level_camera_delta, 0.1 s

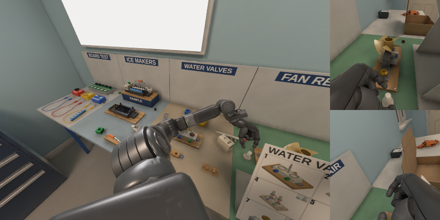R 551 247 147, 27 57 77, 94 0 -33, 19, tips 17 23 106, 17 71 108, 6 43 74, -10 40 66, -21 39 59. L 390 485 318, 3 82 -57, -100 0 -5, 21, tips 15 -22 124, 16 -73 126, 6 -43 74, -10 -40 66, -21 -40 59. Base. Head 72 38. Camera 579, -2 62 78, 100 4 0

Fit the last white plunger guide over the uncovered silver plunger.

R499500500500500500501t500500500m500500500r500500500l501500499 L502507498500500500499t500500500i500500500m500500500r500500500l500500500 B500500500 E500500
